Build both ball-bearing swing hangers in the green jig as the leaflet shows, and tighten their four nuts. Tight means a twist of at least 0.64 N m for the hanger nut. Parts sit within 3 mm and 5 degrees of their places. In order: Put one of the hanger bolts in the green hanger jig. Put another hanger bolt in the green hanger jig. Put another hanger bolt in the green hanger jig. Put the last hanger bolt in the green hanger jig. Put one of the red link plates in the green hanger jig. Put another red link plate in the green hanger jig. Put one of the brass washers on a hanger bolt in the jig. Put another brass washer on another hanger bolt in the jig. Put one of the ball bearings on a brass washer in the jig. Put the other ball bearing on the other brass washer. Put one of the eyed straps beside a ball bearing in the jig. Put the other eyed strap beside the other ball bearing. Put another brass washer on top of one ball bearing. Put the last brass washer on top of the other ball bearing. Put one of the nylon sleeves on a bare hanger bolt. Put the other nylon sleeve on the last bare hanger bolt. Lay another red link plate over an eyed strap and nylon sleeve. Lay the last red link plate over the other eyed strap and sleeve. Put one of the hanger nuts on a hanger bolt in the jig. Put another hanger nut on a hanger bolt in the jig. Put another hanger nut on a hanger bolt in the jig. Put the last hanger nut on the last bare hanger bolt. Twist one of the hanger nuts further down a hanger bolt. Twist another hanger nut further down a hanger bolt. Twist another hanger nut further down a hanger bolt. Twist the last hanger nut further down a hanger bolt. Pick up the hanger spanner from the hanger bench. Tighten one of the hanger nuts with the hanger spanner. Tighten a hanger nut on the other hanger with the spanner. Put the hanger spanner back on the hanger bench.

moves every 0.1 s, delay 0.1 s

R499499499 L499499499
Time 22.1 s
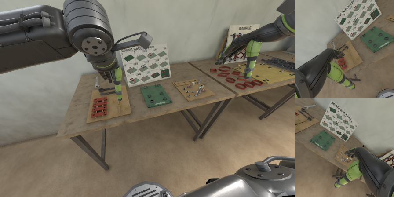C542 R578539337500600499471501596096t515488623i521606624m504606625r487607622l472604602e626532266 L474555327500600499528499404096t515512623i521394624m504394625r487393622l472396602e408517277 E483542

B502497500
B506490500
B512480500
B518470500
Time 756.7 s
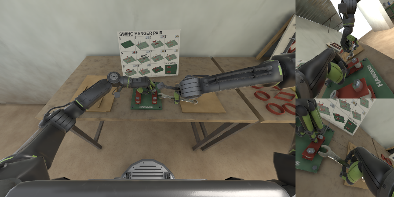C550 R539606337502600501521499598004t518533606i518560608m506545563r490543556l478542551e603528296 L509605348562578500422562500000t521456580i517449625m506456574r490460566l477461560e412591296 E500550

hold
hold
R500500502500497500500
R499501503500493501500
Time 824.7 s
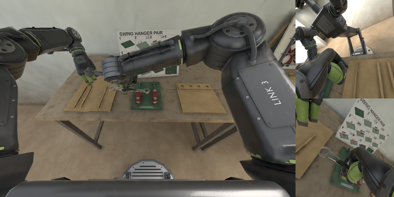C550 R474592341501600501509499600004t518532607i518560608m506543570r490540563l479540557e546522309 L429585346509599486450517585000t521456580i517452624m506456574r490460566l477461560e413527304 E500550

hold
L489501490502501501500e485498491
L477504481504503502500e469496481
L469506476505504503500e461500474
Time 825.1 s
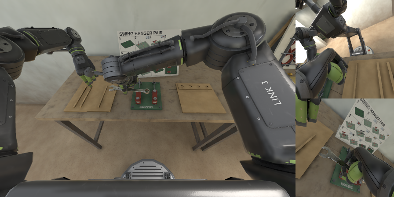C550 R474592341501600501509499600004t518532607i518560608m506543570r490540563l479540557e546522308 L425586343508599488451515586000t521456580i517452624m506456574r490460566l477461560e406525299 E500550

R498498499 L466506474506504504500e458506471
R487499501e488513503 L465506473506504504500e459511468
R474500503500499500500e478526505 L466506474506504504500e462515468
R464502505499498499500e470535504 L471505478505504503500e471515473
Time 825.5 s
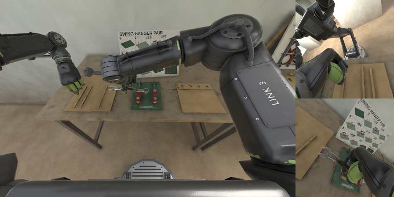C550 R470592342501600501509499600004t518532607i518560608m506543570r490540563l479540557e542527310 L410589333502600496456504590000t521456580i517452624m506456574r490460566l477461560e388530286 E500550

R462504505500498500500e466538501 L478504483503503503500
R471509503e472534499 L489501491
R482512502500499500500e480528498 L498499496
R492515501e489525499 L502498499500500500500
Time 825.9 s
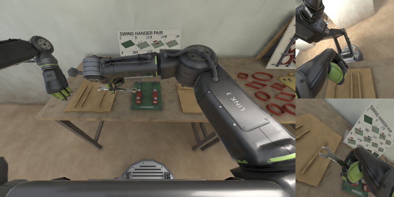C550 R455596344502600500506500600004t518532607i518560608m506543570r490540563l479540557e531542310 L402591328499600500459499591000t521456580i517452624m506456574r490460566l477461560e384532280 E500550

R498518499e496523500 L502499499
R500520498e499524501
R501519498e499520500
R501518499501500501500e499520499
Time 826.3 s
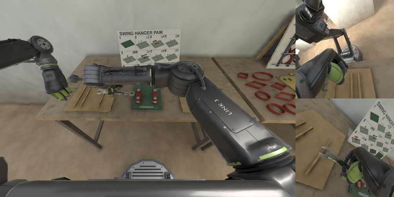C550 R454604344502600500506500600004t518532607i518560608m506543570r490540563l479540557e530551310 L402591328500600501459499591000t521456580i517452624m506456574r490460566l477461560e384532280 E500550

R501518499e499522499 Le500503501
R501509499e498513499
hold
hold
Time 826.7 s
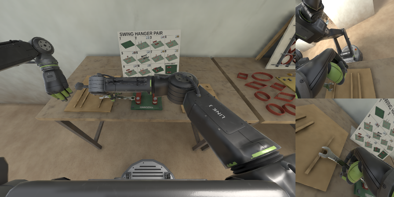C550 R454610344501600500506500600004t518532607i518560608m506543570r490540563l479540557e530557310 L402591328500600501459499591000t521456580i517452624m506456574r490460566l477461560e383532280 E500550

hold
hold
hold
L501498499
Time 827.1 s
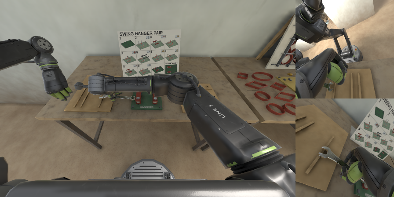C550 R454610344501600500506500600004t518532607i518560608m506543570r490540563l479540557e530557310 L402591328500600501459499591000t521456580i517452624m506456574r490460566l477461560e383532280 E500550

hold
R502498498 L502498499
hold
hold
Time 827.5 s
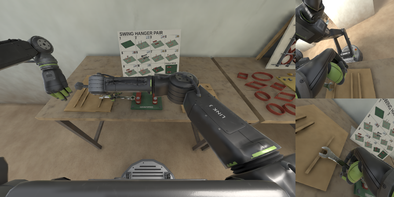C550 R454610344501600500506500600004t518532607i518560608m506543570r490540563l479540557e530557310 L402591328500600500459499591000t521456580i517452624m506456574r490460566l477461560e384532280 E500550

hold
Lt500500502i500497501
Lt499502518i498483504
Lt496519538i497463504l501500500
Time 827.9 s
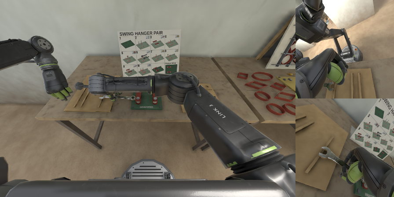C550 R455610344501600500506500600004t518532607i518560608m506543570r490540563l479540557e530557310 L402591328500600500459499591000t521456582i517450625m506456574r490460566l477461560e384532280 E500550

Rt499504498 Lt495542541i498451499
Lt495553526i500459496
Lt497539508l501500500
Lt499520498
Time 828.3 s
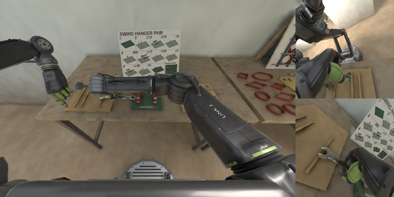C550 R454610344501600500506500600004t517532607i518560609m506543570r490540563l479540557e530557310 L402591328500600500459499591055t516500626i515402626m506456574r490460566l478461560e384532280 E500550

Lt500507498
Li500497499
hold
hold
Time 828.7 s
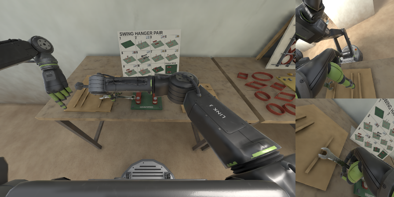C550 R454610344501600500506500600004t517532607i518560609m506543570r490540563l479540557e530557310 L402591328500600500459499591070t516512623i515396624m506456574r490460566l479461560e384532280 E500550

R501500499
R500506500500498500500
R500513500500496500500
R500513500500497500500
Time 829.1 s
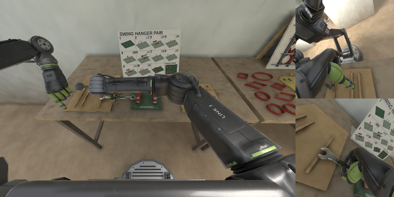C550 R454613344501600500503500600004t517532607i518560609m506543570r490540563l479540557e531559310 L402591328500600500459499591071t516512623i515394624m506456574r490460566l479461560e384532280 E500550

R501509499t500503498i501496498
R501504499t500501499i500499499e499509498
Rt500499500i500501500e499508498
Rt500496501i499503501
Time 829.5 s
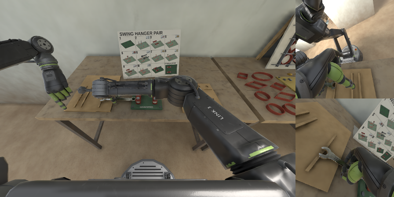C550 R454615344501600500502500600004t517533606i518560608m506543570r490540563l479540557e531562310 L402591328500600501459499591071t516512623i515394624m506456574r490460566l479461560e383532280 E500550

Rt500493502i499505500
Rt500490502i499509499m500500502r500500501l500500501
Rt500494500i499507499r500500502 L501498499
Rt501498499i500503500m500500503l500500502
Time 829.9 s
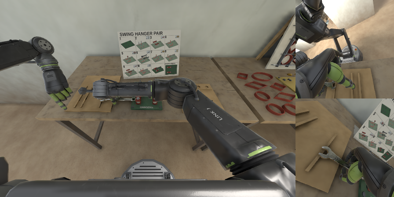C550 R454617344501600500502500600016t517525608i517567608m506543571r490540564l478540558e531563310 L402592328500600500459499591071t516512623i515394624m506456574r490460566l479461560e384532280 E500550

R501496498t500502499r500500502
R501485499i500499500
R502473499t500501500m500500501
R505468499500497500500
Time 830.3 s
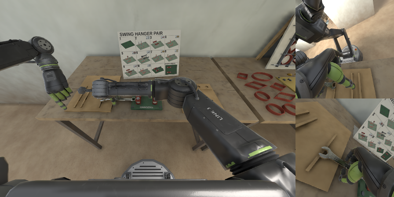C550 R454613344501600500502500600016t517525607i517569608m506543574r490540566l478540559e531560310 L402592328500600500459499591071t516512623i515394624m506456574r490460566l479461560e384532280 E500550

R510467499500494500500e513481506
R521469499500487500500
R531473499499481500500
R538473499498477500500
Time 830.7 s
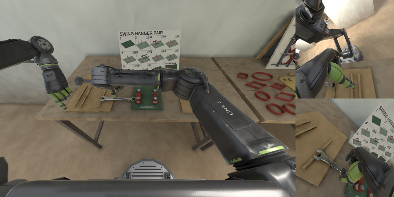C550 R462597344501600500483500599016t517525607i517568608m506543574r490540566l478540559e544552314 L402591328500600501459499591071t516512623i515394624m506456574r490460566l479461560e384532280 E500550

R542472498498474500500 L504499500t500490501i500505501
R542471498499473500500 L517501504500504500500t500484500i500511501
R539473499500473501500e555493495 L533502510500508500500t500485498i500512501e516497520
R531483498503474506500e552504491 L544504514500510500500t499488493i499514494e524495528
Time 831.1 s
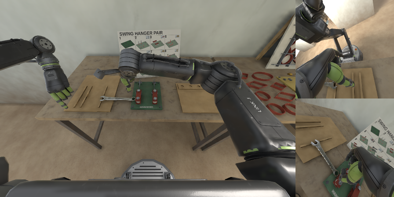C550 R478587344501600500451501587016t517525607i517568608m506543574r490540566l478540559e569549314 L407591329500600500463500593055t516500624i515403625m506456574r490460566l479461560e387531284 E500550

R524492498506475512500e550517488 L550506516499511500500t500488486i500514487e529497530
R519498498508476515500 L551508517499512500500t500489485i501513483e533502532
R517500498508477516500 L551510516500512500500t501489489i501510488e536504532
R516501497508476516500 L550512515500512500500t501488494i501510494e538507530
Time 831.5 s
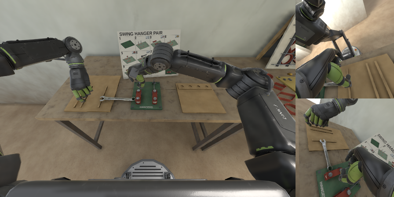C550 R486584344482598507424481562016t517525607i517568608m506543574r490540566l478540559e589558307 L428595337499600499480501598031t516485610i516421611m506456574r490460566l479461560e400531297 E500550

R516500498508476516500 L549513515500511499500t500495500i500501500e541509529
R516500499508476515500 L548514516500511499500t501491497i502510496m500500498r500500498l500499498e544512527
R516501500508477515500 L543514514500510500500t500500499i500505500m501500500r500501500l500499500e543513523
R514500500507479514500 L530516509500507500500t500500499m500500501r500500501e532512515
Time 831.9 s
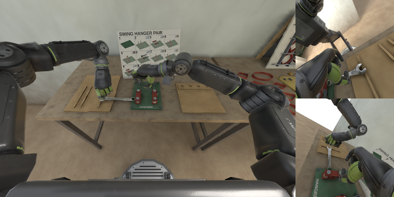C550 R493584343454588507415453525016t517525607i517568608m506543574r490540566l478540559e600569299 L451603344499600498498502600015t517474605i517432606m506456573r490460565l478461558e419536309 E500550

R512500499506482512500 L515516504t500500501i500500502m500500501r500500501l500500501
R508500498505485510500 L505510501501501499500t501495499i501506498m500500499r500499499l500500499
R504500499504489507500 Lt501499500i500499500m500500499r500499500l500501500
R502499499 Li500499500m499500500r500500501
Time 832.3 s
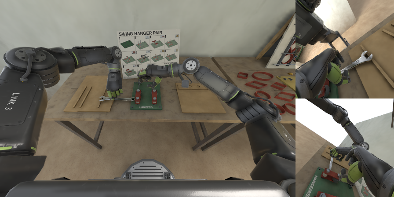C550 R496583343439580502420439503016t517525607i517568608m506543574r490540566l478540559e598579296 L455607346500600498502502600012t517473605i518435607m506457573r490459565l478461559e423539310 E500550

R501499499501498501500 L499499498500500500500t500502501m500500501r500500501
R500499499
L500499499
hold
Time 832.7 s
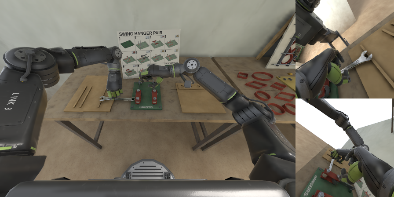C550 R497583343439579501421439501016t517525607i517568608m506543574r490540566l478540559e598580296 L455607346500600498501502600015t517475606i517432607m506457574r490460566l478461560e423539310 E500550

hold
R499500499
hold
R499499499
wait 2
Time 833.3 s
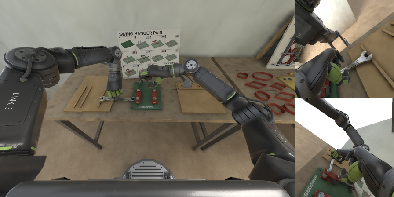C550 R496584343439579502421439501016t517525607i517568608m506543574r490540566l478540559e597580296 L455607346500600498502502600015t517475606i517432607m506457574r490460566l478461560e423539310 E500550

hold
L500508498500499500500
L499516498
L499515498500499500500
L500510499
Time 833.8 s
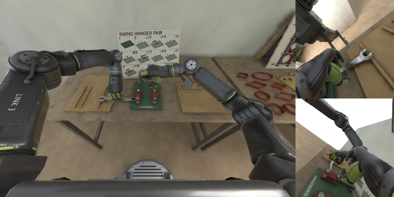C550 R496583343439579502421439501016t517525607i517568608m506543574r490540566l478540559e597580296 L455612345500600498500502600015t517475606i517432607m506457574r490460566l478461560e423542311 E500550

L500508499
L500508499
L500505499
hold
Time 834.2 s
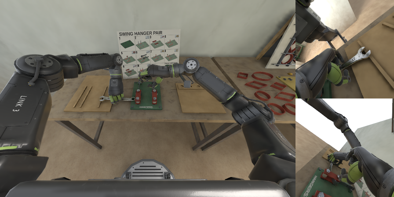C550 R496583343439579502421439501016t517525607i517568608m506543574r490540566l478540559e597580296 L455616345500600498500502600015t517475606i517432607m506457574r490460566l478461560e423544311 E500550

hold
Lt500495500i500505500
hold
hold
Li500505500
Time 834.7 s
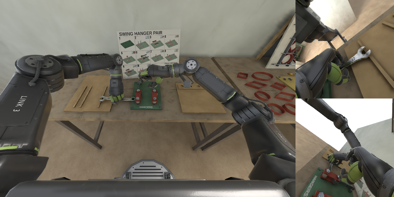C550 R496583343439579502421439501016t517525607i517568608m506543574r490540566l478540559e597580296 L455616345500600498500502600009t517470606i518436608m507457574r490460566l478461560e423544311 E500550

Lt500499500i500499500
Lt500502500i500501500
Lt500495497i501507497m500500499r500500498l501500499
Lt502485493i503516492m500500497r500500497l501499498
Lt503477488i505522486r500500497l501499497
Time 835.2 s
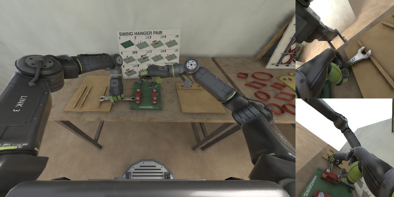C550 R496583343439579502421439501016t517525607i517568608m506543574r490540566l478540559e597580296 L455616345500600498500502600004t517468605i518440607m507457573r490460565l479461559e423544311 E500550

Li504519487m500500497r500500497
Lt503478488i505520487m500500497r500500497l501500498
Lm500500497r500500497l500500498
Li504521487m500500497r500500497l500500498
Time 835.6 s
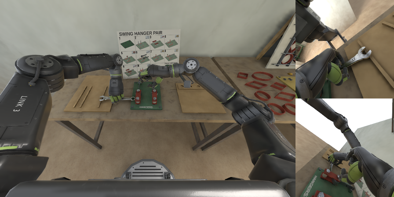C550 R496583343439579502421439501016t517525607i517568608m506543574r490540566l478540559e597580296 L455616345500600498500502600002t518466606i518440607m507456569r490460561l479460555e423544311 E500550

Lm500500497r500500497l500500498
hold
Lt503479487m500500497r500499497l500499498
hold
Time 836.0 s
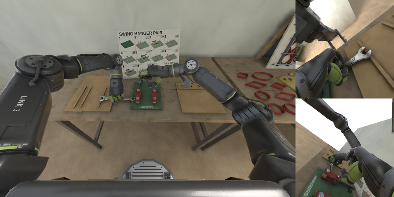C550 R496583343439579502421439501016t517525607i517568608m506543574r490540566l478540559e597580296 L455616345500600498500502600002t518466606i519440607m507456566r490459558l479460553e423544311 E500550

hold
Lm500499498r499499499l500499498
L499500498
hold
Lm500499499r500499499
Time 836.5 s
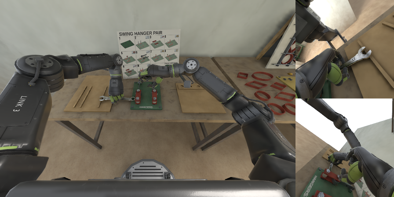C550 R496583343439579502421439501016t517525607i517568608m506543574r490540566l478540559e597580296 L455616345500600498500502600003t518466606i519440607m507455563r490458557l478459551e423544311 E500550

hold
hold
L499496499t502483490i503518489
L499492499t502486492i503516491
L500487499t501488493i502514492e501491499
